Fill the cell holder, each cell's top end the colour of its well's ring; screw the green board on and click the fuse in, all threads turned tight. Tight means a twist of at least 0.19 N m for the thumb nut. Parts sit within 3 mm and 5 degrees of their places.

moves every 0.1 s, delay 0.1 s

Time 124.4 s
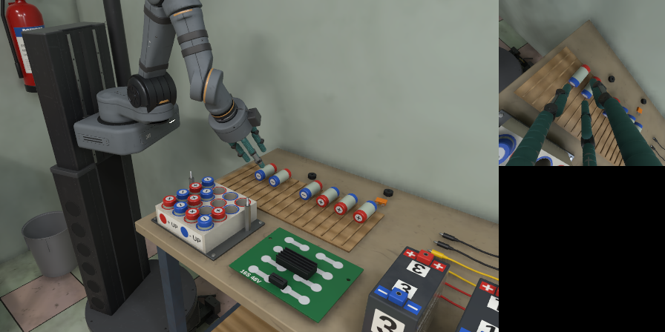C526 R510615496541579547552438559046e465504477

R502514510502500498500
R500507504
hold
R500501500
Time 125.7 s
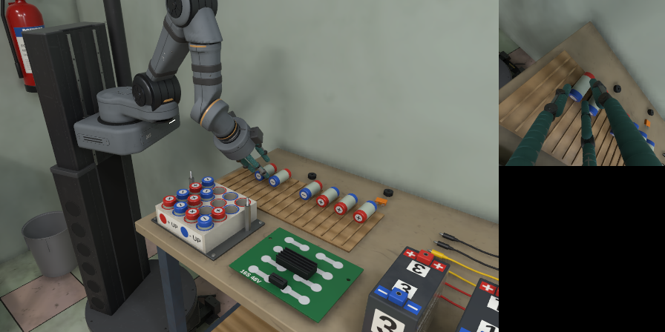C526 R513627501542576549550435557046e475512471

R501505501
hold
R500500500
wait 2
R500501500500500500481
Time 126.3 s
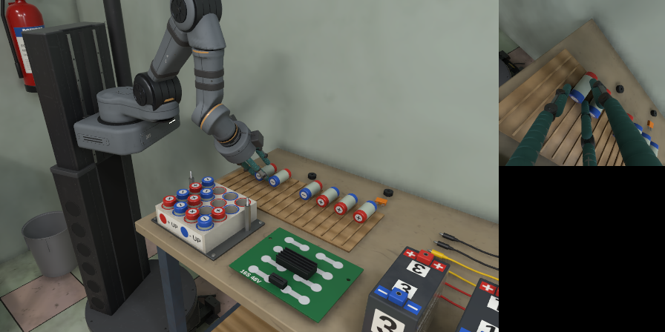C526 R513628501543576549550435557046e476513471

hold
R500501500
hold
hold
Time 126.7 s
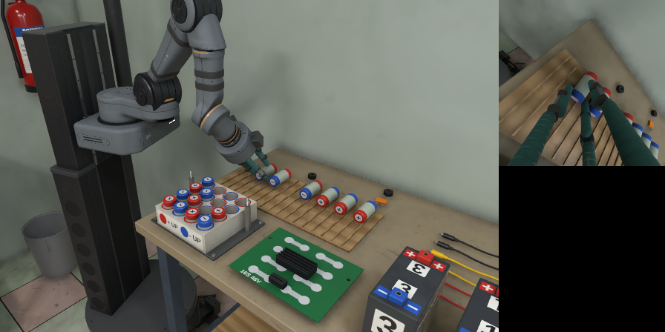C526 R513628501543576549550435557039e476514470

R500500501
R500497501
R500491500500500501500
R499478496500500503500
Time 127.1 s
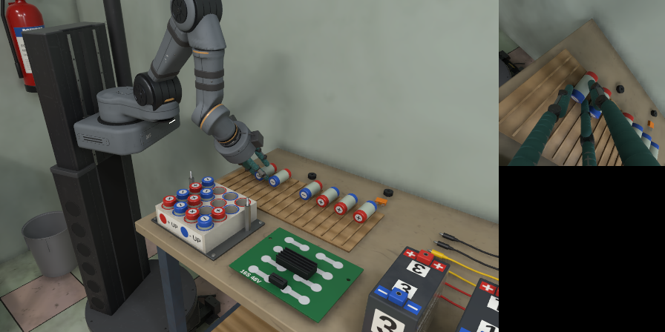C526 R513628501542576549550435557038e475512472

R498465492500501506500
R495460488500502510500
R493460484499503514500e472480527
R492461480499503516500e479487522
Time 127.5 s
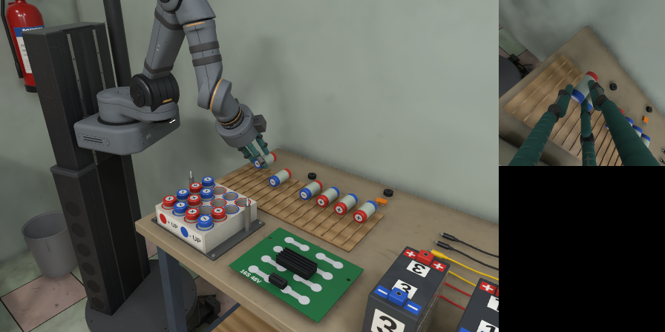C526 R511613497534581547559443557037e462501484

R488462474498505521500
R483464467495507527500
R481475461492509530500
R482489461491509531500
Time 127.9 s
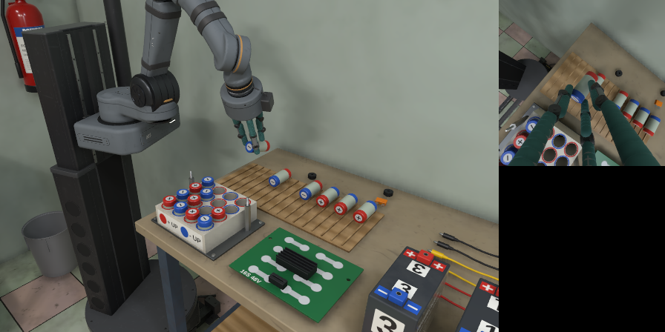C526 R505597485508592539579470554037e461500487

R482499462490509530500
R480503462488509529500
R479504462485509528500
R479505462483509527500
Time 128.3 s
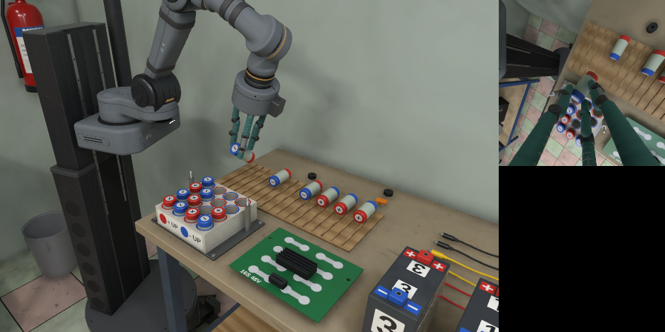C526 R497596468472592525589516542037e475508480

R479505462482508526500
R478506462481507526500
R478511463481506524500
R480516466481504521500
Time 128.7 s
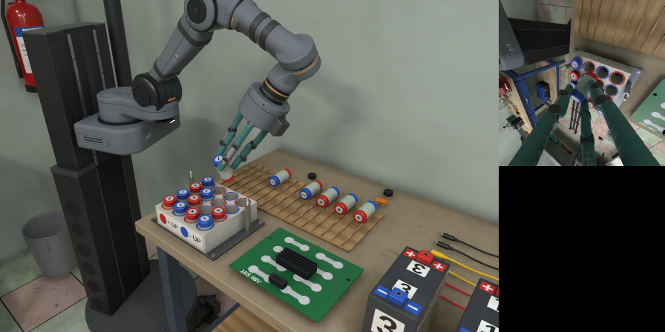C526 R488598451440580507579558521037e487519475

R484519474485502516500
R490519483490501510500
R494515492495501505500
R497508498
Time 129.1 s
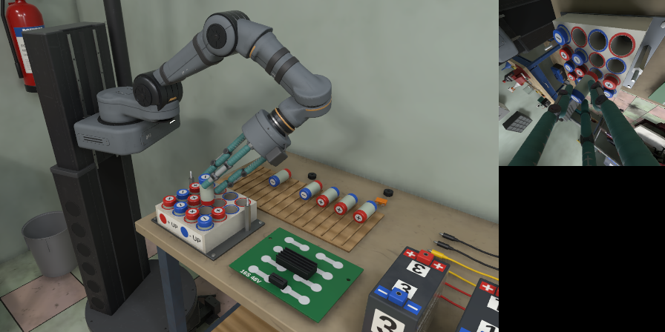C526 R482606441425566495566575505037e494529472

R499503500
R500501500500500500500
hold
hold
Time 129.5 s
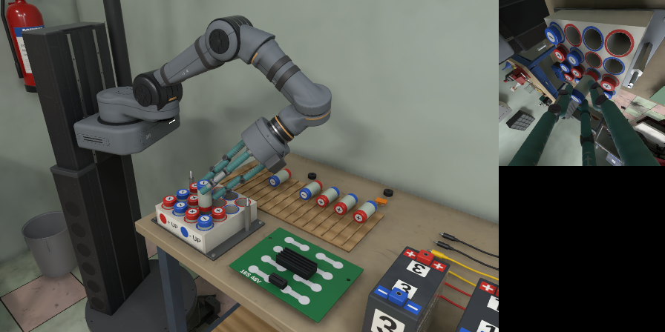C526 R482607440425565495565576504037e494529472

R500501501
R501503501500500501500
R501504500
R501505500
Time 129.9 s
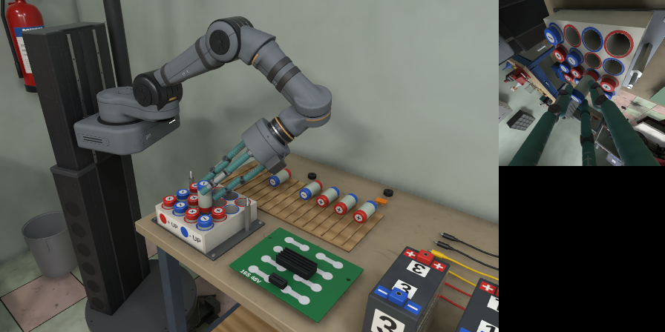C526 R482608441424565495565576504037e495531472

R500507500500500499500
R499508500500500497500
R499508500501500492500
R500508500501500486500
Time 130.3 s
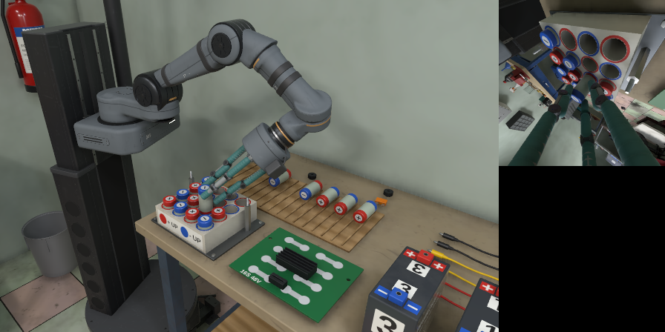C526 R482611441426567495567574504037e494529472

R501507500501500479500
R502506500502500473500
R501506500502500470500
R501506500502500470500
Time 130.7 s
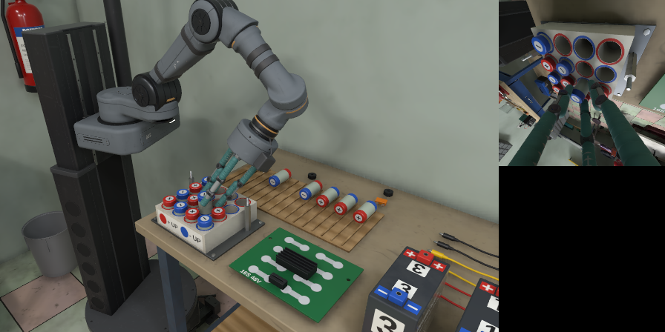C526 R482615441452587496587549506038e477512473

R501506500503500472500
R502506499503500475500
R501505499502501480500
R501503500501501486500
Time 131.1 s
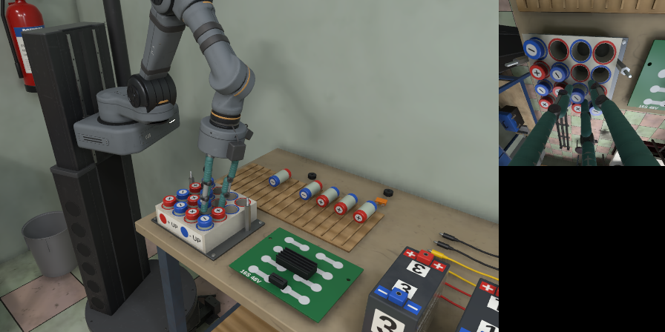C526 R481617441488599498599512507038e460503474

R502502500501500493500
hold
hold
hold
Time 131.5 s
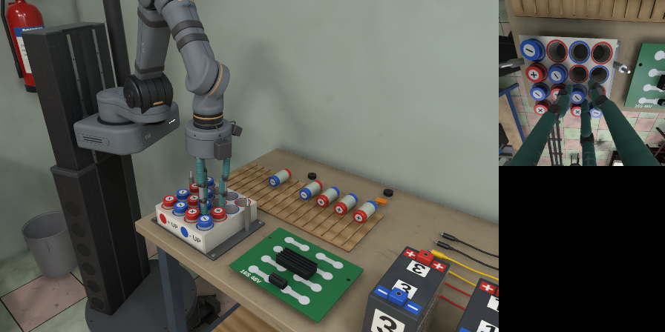C526 R481618440497600499600503506038e457502474

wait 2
R502500500
hold
R502500500500499499510
R502500500500498499509
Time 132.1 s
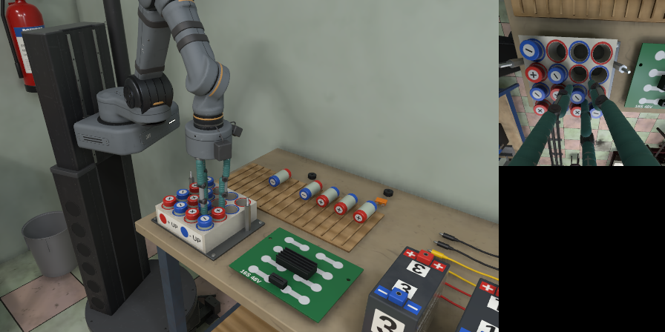C526 R481618440497600499600503506038e457502474

R501500500500497499500
hold
R500499500
R500494500
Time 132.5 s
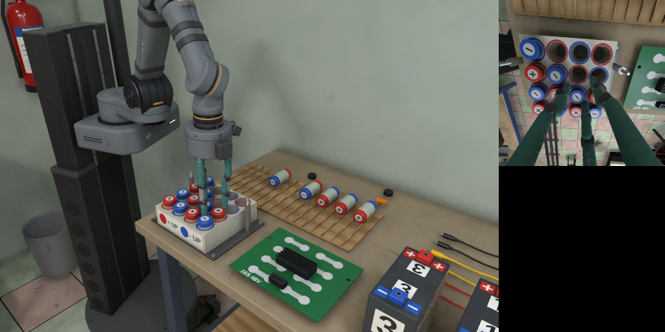C526 R482618440498600499600502509047e457502474

R501488501
R504479505502498499500
R509475511504495497500
R518482521506490494500
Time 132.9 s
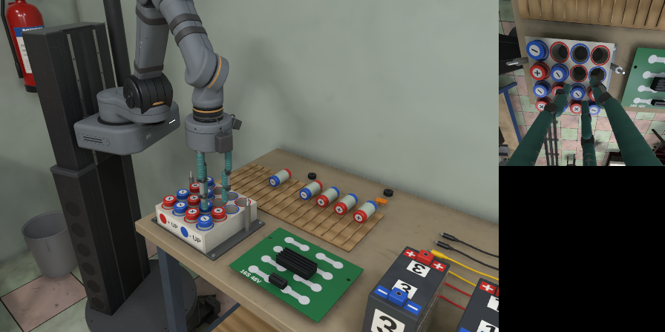C526 R483611442500600500599500512047e453500478

R526492532509486491500
R532497540511484488500
R535498543512482485500
R536499545512481483500
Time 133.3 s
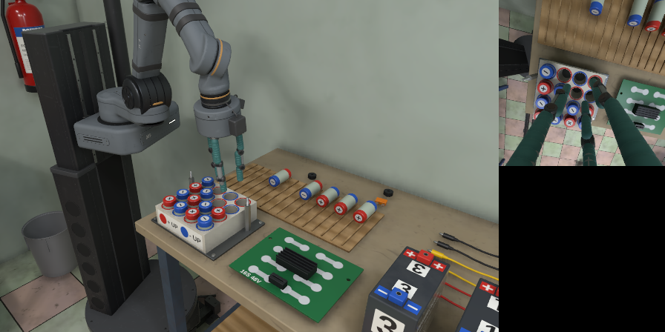C526 R495607456512598515594483531047e453499480

R536501545511481482500
R536505545510482481500
R536510544509483480500
R533518542508485481500
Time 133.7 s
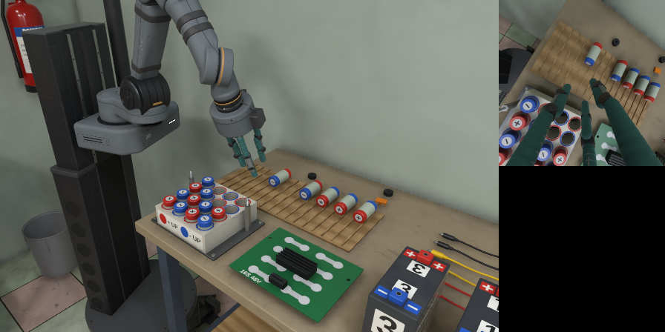C526 R510608476530589535574455551047e458502477

R529524537507487482500
R521524526504491487500
R512521514502496492500
R504514507501498496500
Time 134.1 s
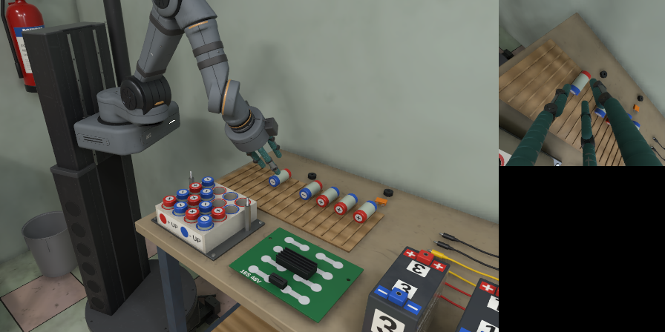C526 R521617490541578548552437557047e470509471

R500507502
hold
R500501500
hold
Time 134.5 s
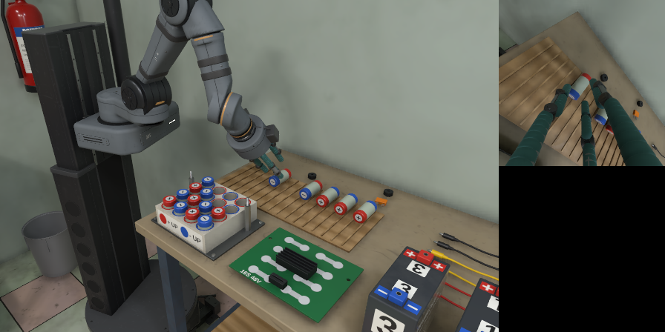C526 R522620491542576549550435558047e471510470

hold
R500502500
R500504500
R501508501
R502512502
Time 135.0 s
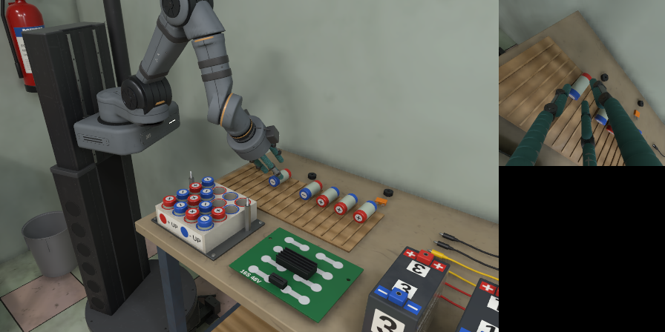C526 R522622491542576549550435558047e473512469

R503514503
R503514503
R502510502
R500505500
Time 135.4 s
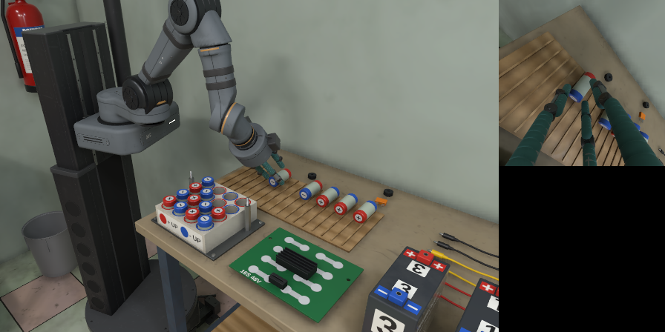C526 R523627492542576549550435557047e477515468

R499502500
hold
hold
R501500500500500500481
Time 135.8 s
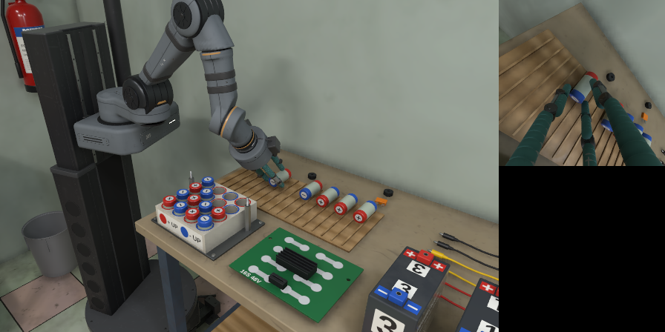C526 R523628492542576549550435558047e477516467

R501501501
R500501501
hold
hold
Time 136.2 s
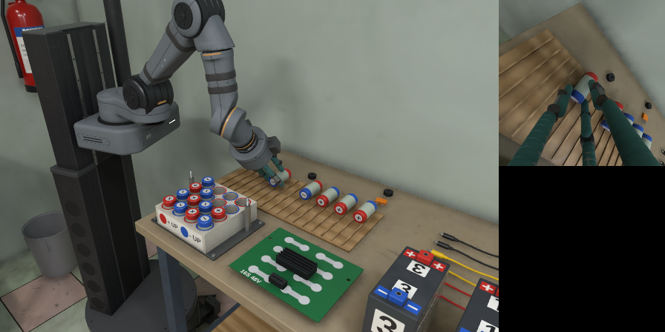C526 R523628492542576549550435557039e478516467

R500500500
R500497499
R500490499
R498475496497500502500
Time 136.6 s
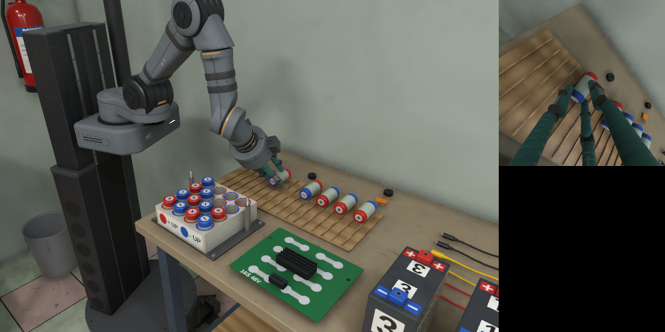C526 R523627492542576549550436558038e476515468

R496461493495500506500
R492454488491500510500
R490453482488500513500
R488459476484500517500
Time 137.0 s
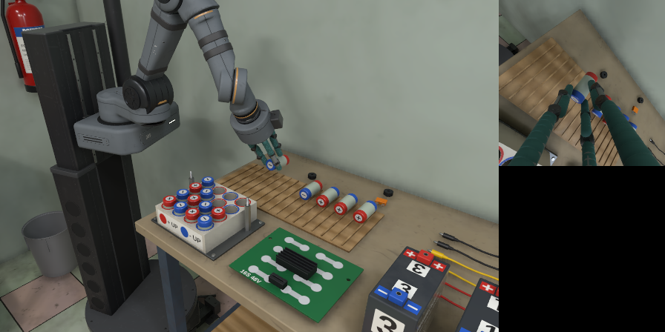C526 R520608487531587538558451565037e462502482

R485469470480501521500
R483481466478502522500
R482493465477502522500
R481501465477501523500
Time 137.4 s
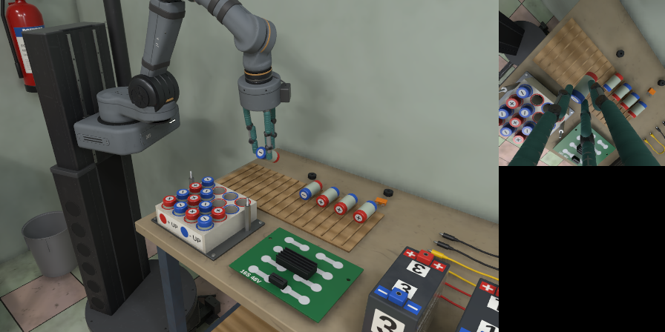C526 R513599473502600508568492573037e464500491

R481504465476501523500
R481504465476501522500
R480504465476501522500
R480504465476500521500
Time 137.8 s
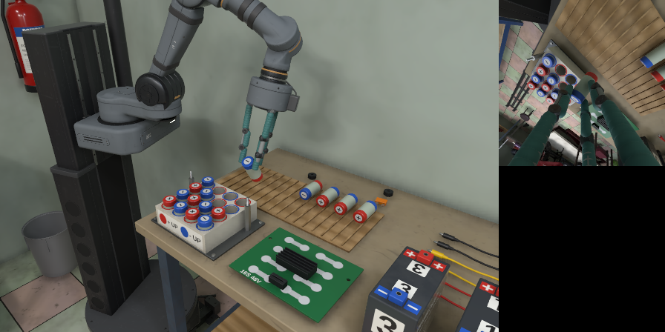C526 R504601458470592475564539566037e478505495

R480504465476500521500
R482507470479500518500
R487512477484500514500
R491513486490500509500
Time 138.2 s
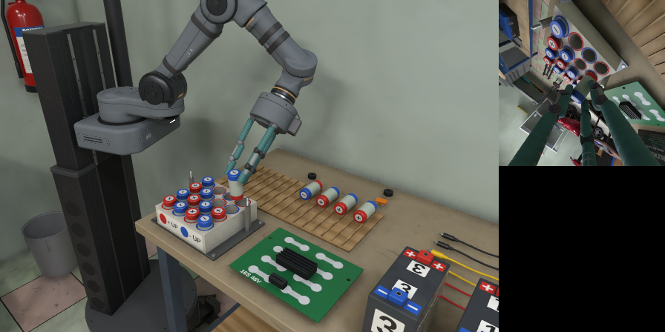C526 R497604446448570451550571549037e492515495

R495510494495500504500
R498506499
hold
hold
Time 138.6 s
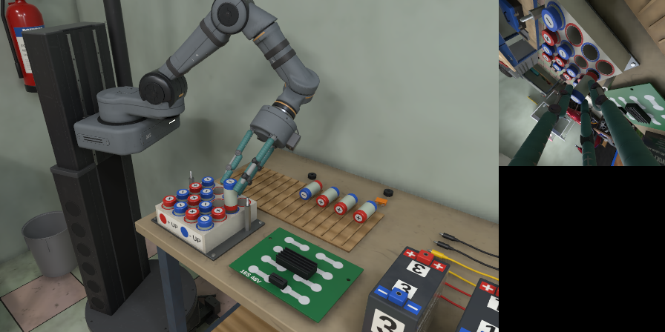C526 R496607444446566448548575545037e495518495

hold
R500501500501500500500
R499503500
R499505500
R500506500
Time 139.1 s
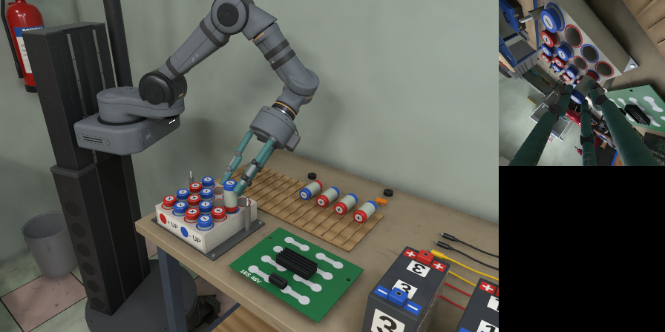C526 R496609444446566448548575546037e495518495

R500507500501500500500
R500509500502500498500
R500509500505500494500
R500507501510500490500
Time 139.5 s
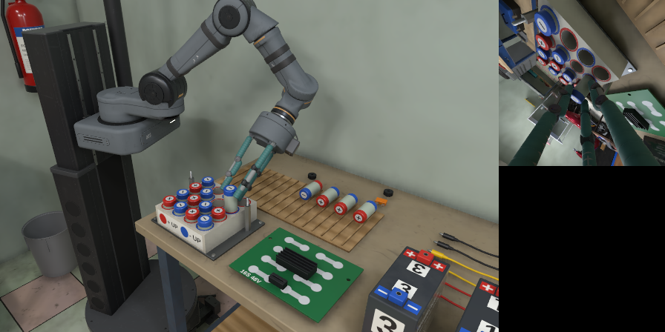C526 R496612444448570451550571549038e495518493

R500507501515500485500
R500507501518500481500
R500507500519501479500
R501507501521501479500
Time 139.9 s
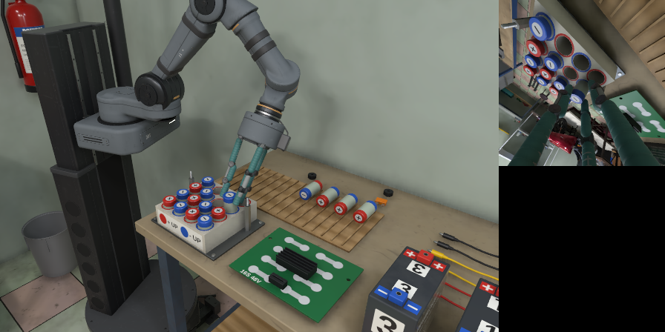C526 R495616444469590470565543563038e480509486

R501506501520500480500
R501505500518500482500
R501504501513501486500
R501503500509501490500
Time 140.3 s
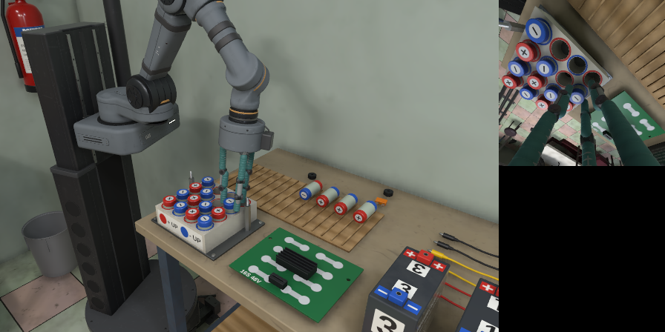C526 R495618443494600494572509569038e466505476

R501503501505500495500
hold
hold
hold
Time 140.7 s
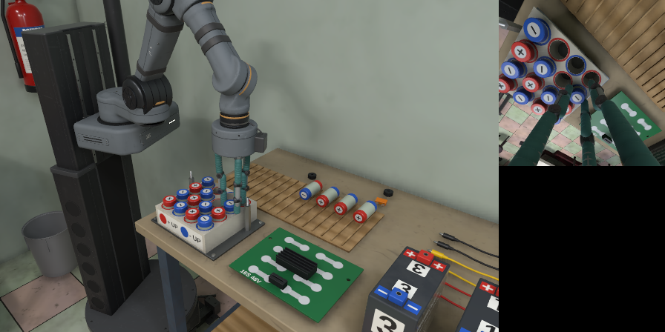C526 R495618443498600497572503569038e464505474

hold
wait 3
R501499502501499500510
R501499502501497500509
hold
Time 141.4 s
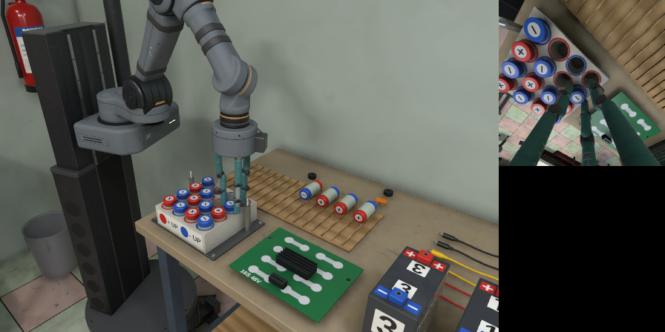C526 R496618444498600498570503571042e464505474

R499499500
R499496499
R500489500
R504477502501500499500
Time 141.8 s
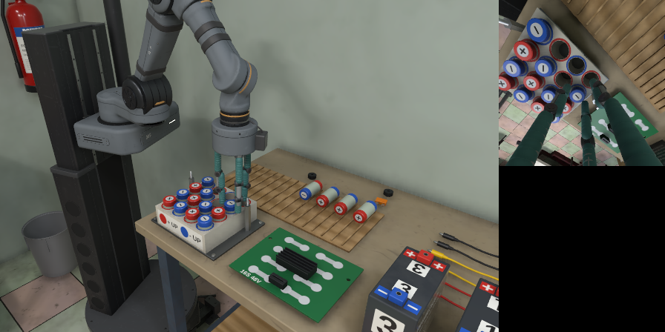C526 R496616443498600498570502571047e463504475

R509469504502500498500
R521472507506499495500
R533481512509499492500
R544491515512499489500
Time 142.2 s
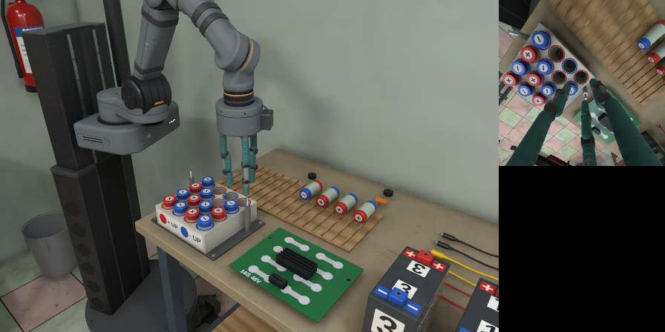C526 R504604447506600506569492571047e461503476

R551497518514499487500
R553501518515499486500
R554504518515499486500
R554511519515499486500
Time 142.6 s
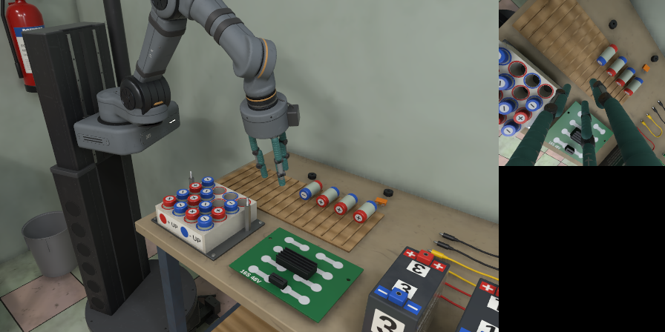C526 R526604455523593527564464568047e469509469

R553518519514499485500
R550524518513499486500
R543527515512500488500
R531526511508500491500
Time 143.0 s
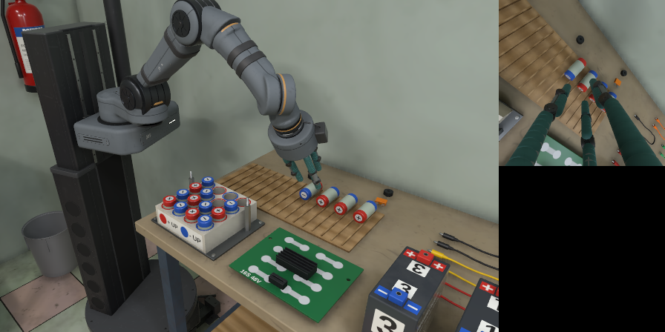C526 R548614462538580545554441560047e480523461

R519522506504501494500
R508514503502501496500
R502508501
hold
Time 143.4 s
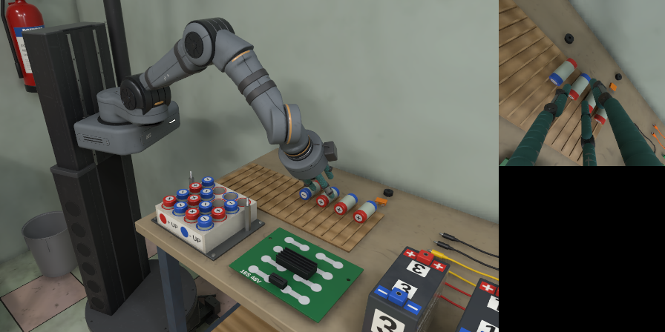C526 R553620464543576549550435557047e484529458

hold
hold
R500502500
R500504500
R501509502500499500500
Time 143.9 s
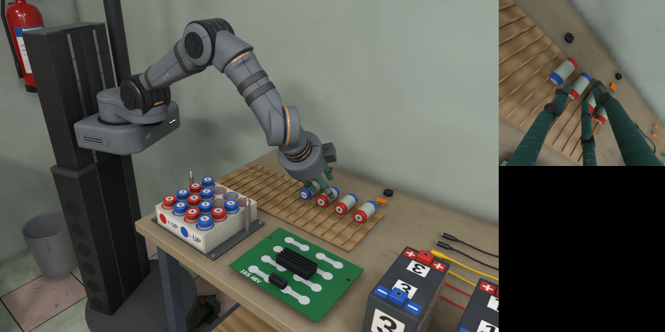C526 R553621464544576548551435557047e484529458

R502513503
R503515503
R502514502
R501509501
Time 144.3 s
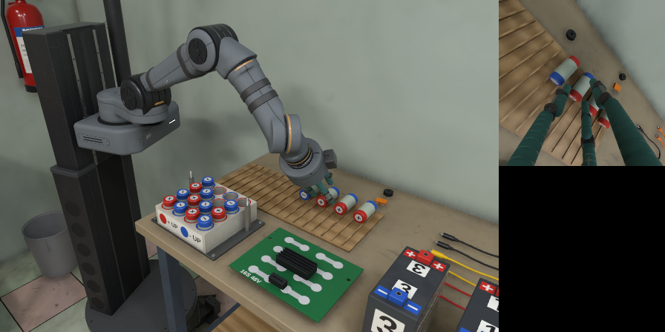C526 R553626465543576549550435557047e486533458

R500505500
R500502500
hold
hold
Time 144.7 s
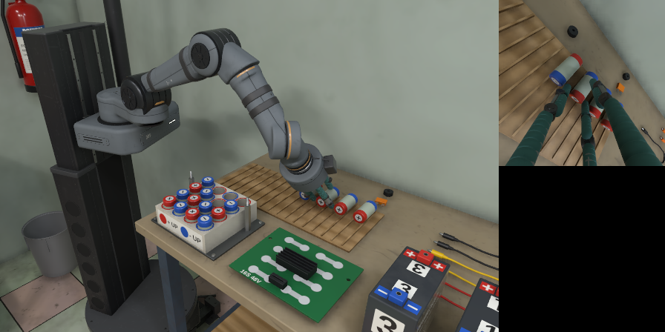C526 R554628465543576549550435557047e487534457

R500500500501501501481
R501501501501502502500
R501501500500501501500
R500500500499499499500
hold
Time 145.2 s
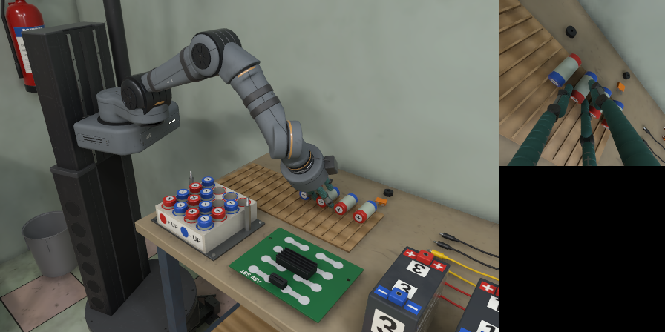C526 R554628466543576549551435556039e487534458

hold
R500498500
R500493500
R497479500500500502500
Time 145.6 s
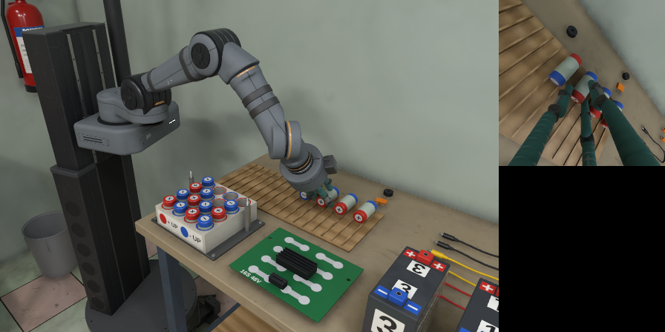C526 R554628465543576548551435557038e486533458

R493465499500500506500
R484451496499502513500
R476445494498504520500
R468445492497505526500
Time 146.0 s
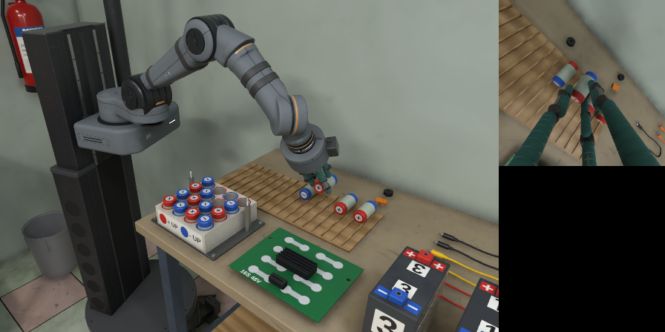C526 R549611464533582546560444556037e482523463

R463451491496507530500
R461466489493509531500
R460480490492509530500
R460492491490509530500
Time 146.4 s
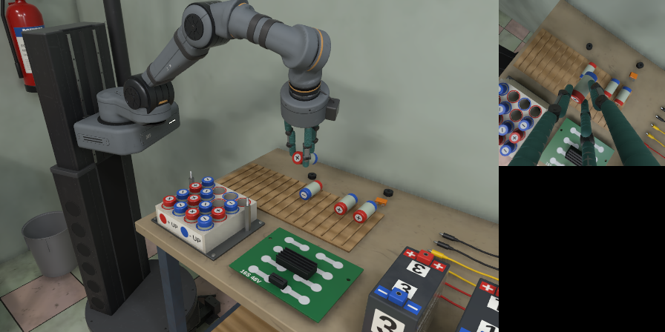C526 R533593460501593536583479551037e485523467

R460500491488509529500
R459504491487508529500
R457504491485508528500
R457505490483508527500
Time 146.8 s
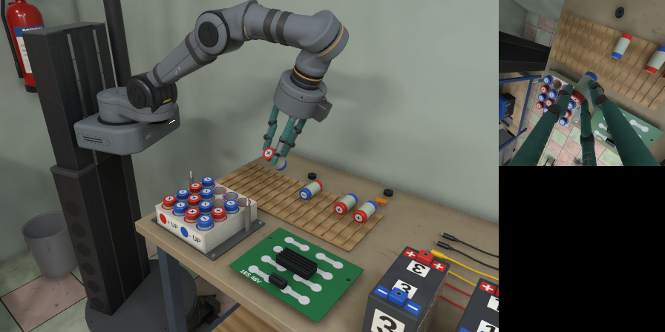C526 R515593455466591521589524539037e491526471

R457505490482507526500
R458508490481506525500
R460511490481505522500
R468517492484503517500
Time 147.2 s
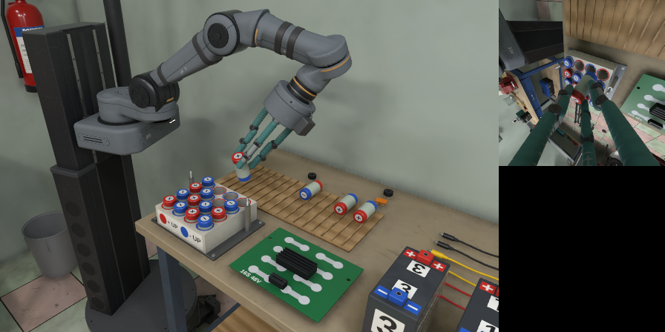C526 R497596451436576503576563517037e494527475

R476522494488502512500
R487523497493501507500
R495519499
R499512500
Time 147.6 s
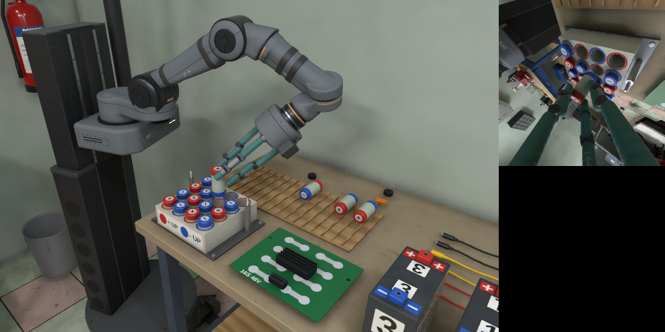C526 R489605449424565494565576504037e497531475

R500506500
R500502500500500500500
hold
hold
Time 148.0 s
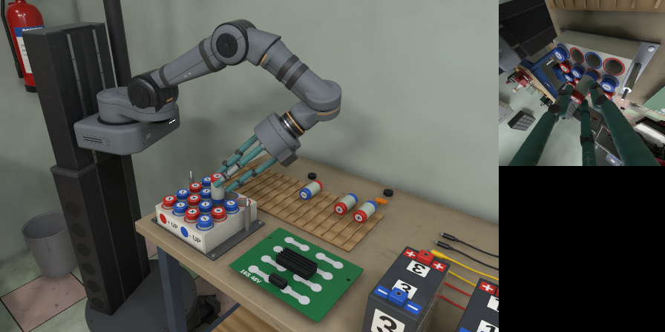C526 R489607449425565494565576504037e497532475

R500501500499500499500
R500503500498500498500
R500505500
R500506500500500499500
